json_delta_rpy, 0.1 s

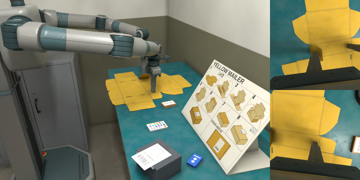R 700 -98 15, 0 8 -100, 0 -100 -8, 0. L 701 97 48, 0 -10 -99, 0 -99 10, 0. Base. Camera 334 -1262 612, 19 88 -44, 97 -24 -5

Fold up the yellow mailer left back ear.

{"left": {"position": {"x": -0.3, "y": -4.0, "z": -7.0}, "rotation": {"roll": -0.4, "pitch": 0.1, "yaw": 0.0}}}
